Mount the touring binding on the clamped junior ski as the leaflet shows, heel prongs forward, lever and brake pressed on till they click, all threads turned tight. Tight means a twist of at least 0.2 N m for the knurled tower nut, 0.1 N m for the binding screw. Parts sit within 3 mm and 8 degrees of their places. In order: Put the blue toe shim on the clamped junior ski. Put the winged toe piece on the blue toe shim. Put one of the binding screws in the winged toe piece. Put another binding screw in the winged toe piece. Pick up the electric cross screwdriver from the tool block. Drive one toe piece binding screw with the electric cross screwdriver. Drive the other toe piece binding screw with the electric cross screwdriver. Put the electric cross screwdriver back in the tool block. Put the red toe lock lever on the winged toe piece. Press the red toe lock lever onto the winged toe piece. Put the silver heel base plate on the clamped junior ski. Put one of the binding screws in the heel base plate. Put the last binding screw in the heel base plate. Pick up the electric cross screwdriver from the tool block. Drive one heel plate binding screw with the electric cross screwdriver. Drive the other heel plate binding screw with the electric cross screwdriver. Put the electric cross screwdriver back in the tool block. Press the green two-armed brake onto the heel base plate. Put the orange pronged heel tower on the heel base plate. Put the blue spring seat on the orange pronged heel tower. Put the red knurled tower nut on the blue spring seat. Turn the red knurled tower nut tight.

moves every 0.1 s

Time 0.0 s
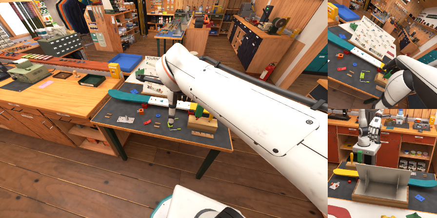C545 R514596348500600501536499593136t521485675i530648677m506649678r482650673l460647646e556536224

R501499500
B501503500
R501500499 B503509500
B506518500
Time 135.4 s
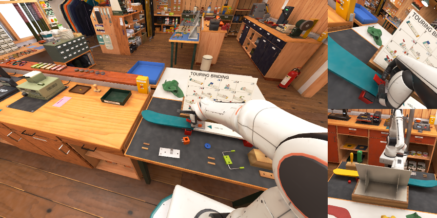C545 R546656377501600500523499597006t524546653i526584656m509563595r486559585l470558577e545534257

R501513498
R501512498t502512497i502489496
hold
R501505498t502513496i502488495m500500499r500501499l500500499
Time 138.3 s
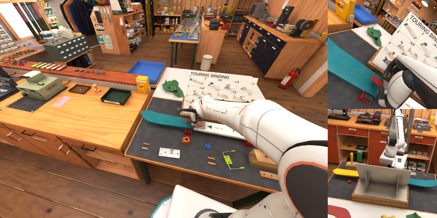C545 R546652376501600500523500597012t524543654i525591657m509562605r486558591l470554583e545534254

R500476499
R500476500r500499502l500501501
R500481499
R501489500r500499501l501501501
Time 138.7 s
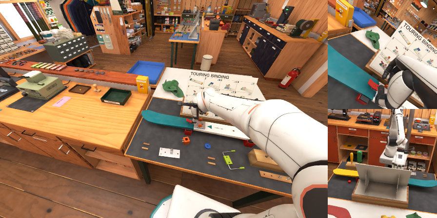C545 R546642376501600500523499597012t524543654i525591657m509561605r486557593l470555584e545533249

R501497499
hold
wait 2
Rt500496506i498506507
Rt500481518i496523519
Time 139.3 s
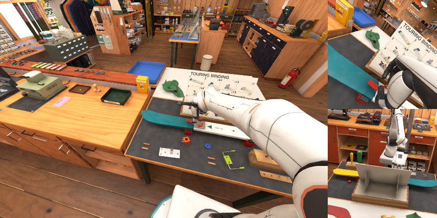C545 R547642376501600500523500597016t524541658i524595662m509562605r486557593l470556585e545533249

Rt500460522i496544520
Rt499453515i498544511
Rt498462504i501527502
Rt497480498i501515498
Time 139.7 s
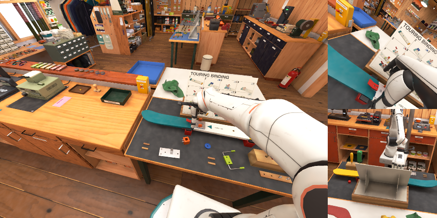C545 R547642376501600500523500597088t523493677i521642678m509562605r486557593l470556585e545533249

Rt498492498
Rt499497499
hold
R500499499500501500500t500503501i500497501
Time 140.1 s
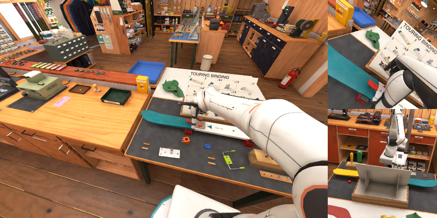C545 R547642376501600500523500597099t521485675i521647677m509562605r486557593l470556585e545533249

R500499499500505500500t500509501i500491501
R500498499500510500500t500515501i500488501
R500495498500514500500t500513500i500489500
R498491497500516500500t500511500i500489500
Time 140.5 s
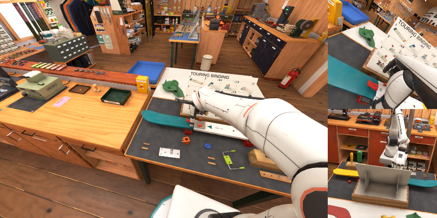C545 R546642375500600500536500593078t522499677i521635678m509562605r486557593l470556585e545533249

R492488490500517499500t500511500i500487500
R486489482500518499500t500514500i500488500
R483494477500518500500t500512500i500488500
R483498476499517500500t500511500i500488500
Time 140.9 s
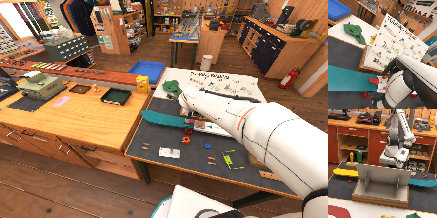C545 R540637368500600501563499578053t522515677i521617678m509562605r486557593l470556585e545533246

R482501476498517500500t500510500i500488500
R481502476498517500500t500509500i500488500
R481504476499517500500t500509500i500488500
R482504476499517500500t500509500i500488500
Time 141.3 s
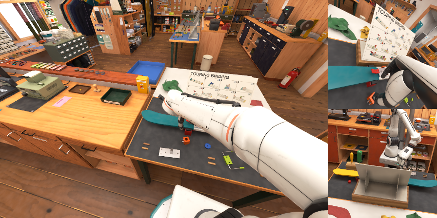C545 R532638358501600502581498559035t522526677i522603678m509562605r486557593l470556585e544533246

R482505476498517500500t500510500i500495500
R481506476498518500500t500504500
R482506477498517500500t501507498i501490498m500500499r500500499l500500499
R482506476498517501500t500501500i500497500m500500501r500500501l500499500
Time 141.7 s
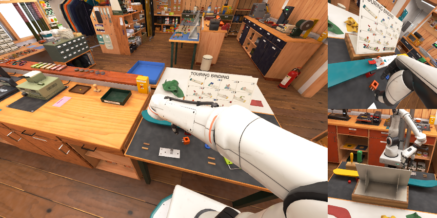C545 R524641348501600502594498535022t522535676i522595677m509561605r486557593l470556584e542533249

R482507476498517501500t500504499i500496499m500501500r501500500l500500499
R482508476498518501500t501517497i502486497m500500497r500500497l501501498
R482509477498518501500t499502500i499501500m500501500r500500501l501500500
R483510477498517501500t500508498i500492498m500500499r500500499l500500499
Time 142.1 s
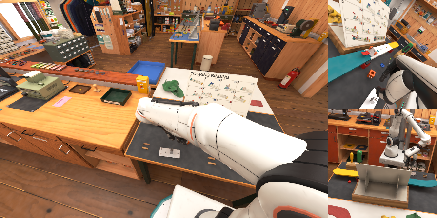C545 R517644340501600501599499512007t522545674i523586676m509562603r486557592l470556583e538534254

R484511478499517501500t499491502i498510502m500500502r500500502l500500502
R486514480499516501500l500500501
R491517486499512501500
R495518492499507501500m500500501
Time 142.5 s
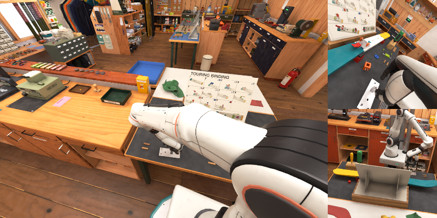C545 R511650332501600502599499489020t521537676i522595678m509562605r486557594l470555585e533535259

R498511496498503501500
hold
hold
hold
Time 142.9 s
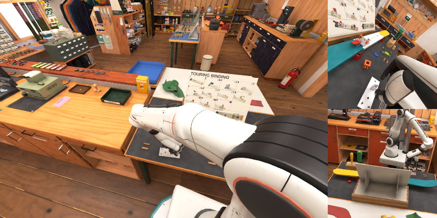C545 R510653331500600500599500487021t521537676i522596678m509562606r486557594l470555585e532536261

R501510500
R501520500
R501523499
R501520499
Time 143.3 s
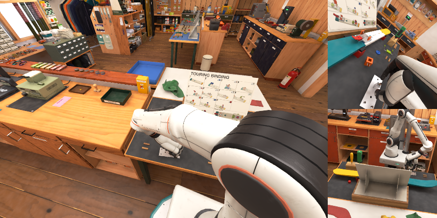C545 R510661331501600500599499487021t521537676i522596678m509562606r486557594l470555585e529537264

R501517499
R501511499
R501505499
hold
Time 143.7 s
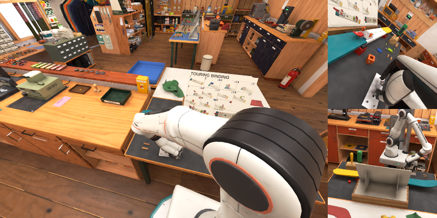C545 R510665331500600500599500487021t521537676i522596678m509562606r486557594l470555585e527538266

hold
Rt500503500i500498500
Rt500505500i500496500
hold
Rt500504500i500496500
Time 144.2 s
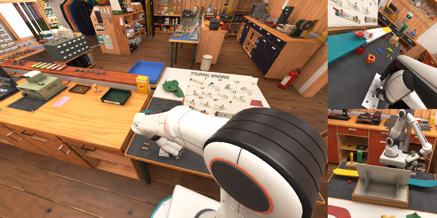C545 R510665331500600500599500487015t521541676i522593678m509562606r486557594l470555585e527538266

Rt500503500i500496500
Rt500503500i500496500
Rt500503500i500495500
Rt500504500i500495500
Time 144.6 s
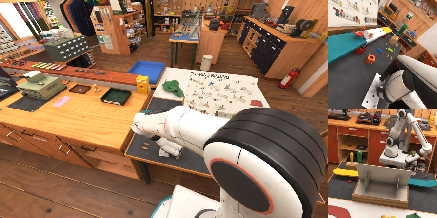C545 R510665331500600500599500487010t522544676i522588678m509562606r486557594l470555585e527538266

Ri500495500
Rt500504500i501495500
Rt500504500i501495500
Ri500499500
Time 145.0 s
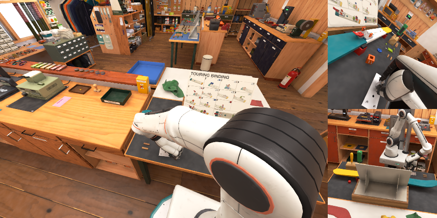C545 R510665331500600500599500487003t522549677i523583679m509562606r486557594l470555585e527538266

Rt499500500i500498499
Rt500507498i501490497m500500498r500500498l501500498
Rt501516495i503482494m500499495r500500496l501500496
Rt502522492i504477491r500500496
Rm500500495r500500496l501501496
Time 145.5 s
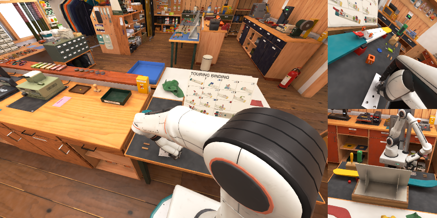C545 R510665331500600500599500487000t522550676i523581678m509561602r486557590l470555581e527538266

Rm500500495r500500496l501501496
Ri503479492r500500496
Rt502522493m500500496r500501496l500501497
Rm500500496r500501496l500501497
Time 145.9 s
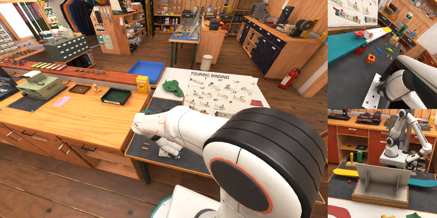C545 R510665331500600500599500487000t521550676i523581678m509562596r486557585l470557577e527538266

R501498500
R503492500m500500496r499501496l500501497
R508486501m500500496
R521481503500501500500
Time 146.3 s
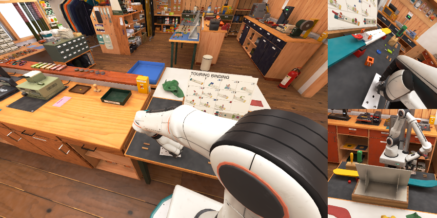C545 R512662331500600500599500487000t521550676i523581678m509562592r486558581l469558574e529537265

R534480505500502500500m500501497r500502498l500501499
R543482508500502500500
R548484510
R550485511500502499500m500501499r499502499
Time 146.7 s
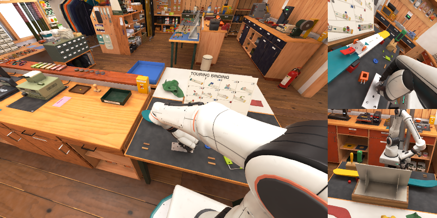C545 R531654335499600500599501484001t521550676i523581678m509563589r486560580l469559573e537535258

R549486512501503499500
R549488513
R549489512500502498500
R550488512500502498500
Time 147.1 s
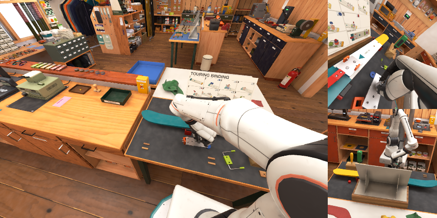C545 R550650340499600500598501481001t521550676i523581678m509564589r485561579l469559573e542534255

R550488513501502498500
R550489513501502498500
R550490513501502498500
R549491513501502499500
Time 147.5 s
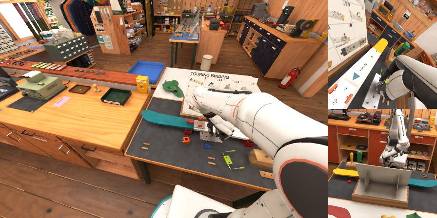C545 R574645346499600500597501478001t521550676i523581678m509564589r485561579l469559573e544534256

R551490514501502499500
R551490514501502498500
R550492513501502498500
R550493513
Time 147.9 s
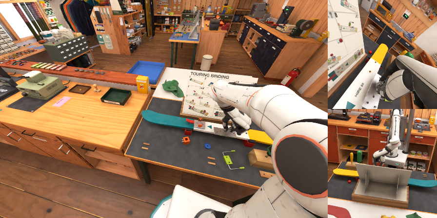C545 R593642351499600500597501475001t521550676i523581678m509564589r485561579l469559573e548535261

R551494513
R549496512
R546499511
R534507508
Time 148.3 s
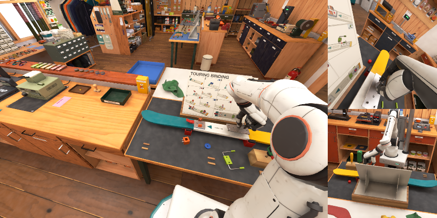C545 R617641357499600500597501475001t521550676i523581678m509564589r485561579l469559573e553537269

R518514503
R507511501
hold
hold
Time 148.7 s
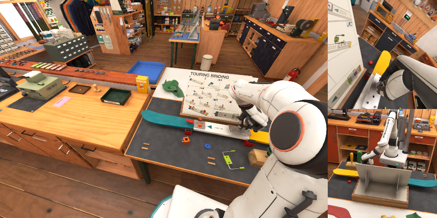C545 R620645357500600500597500475001t521550676i523581678m509564589r485561579l469559573e555538272

Rt504522492
R500499499500500499500
hold
R500502499500501500500
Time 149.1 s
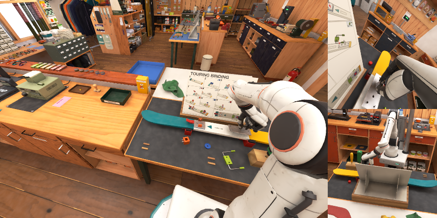C545 R620645358501600500597499475001t522550676i523581678m509564589r485561579l469559573e555538272

R500507499
R500508500
R500504500
R500501499
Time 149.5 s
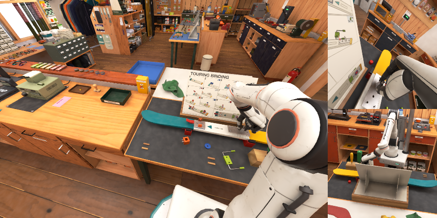C545 R620648358501600500597499474001t522550676i523581678m509564589r485561579l469559573e555539273

R500502499
R500502499
hold
hold
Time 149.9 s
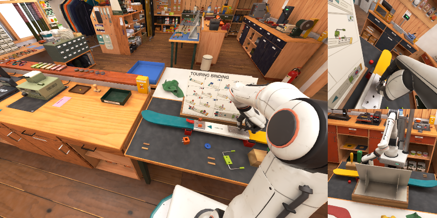C545 R620649358501600500597499474001t522550676i523581678m509564589r485561579l469559573e555539274

R500501499500499500500
R500500499500498500500
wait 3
R500501499
hold
R500502499
hold
